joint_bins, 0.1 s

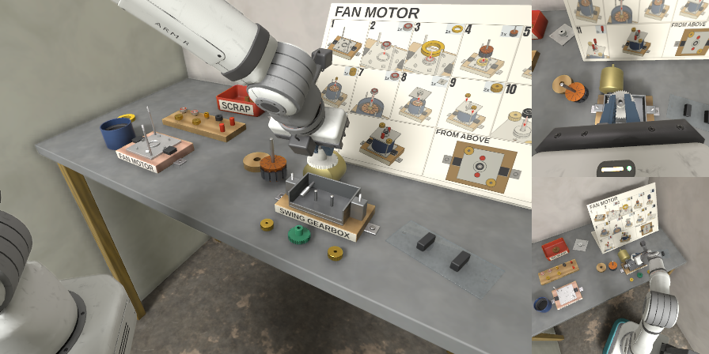R joints 81 12 120 60 32 87, 241 -503 150, 52 -38 -76, -58 -81 0, 14. Torso joints 498. Base. Camera -285 -359 461, 82 -6 -56, -12 -99 -8

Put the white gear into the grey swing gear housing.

130 134 131 148 123 109 19 128 128 128 128
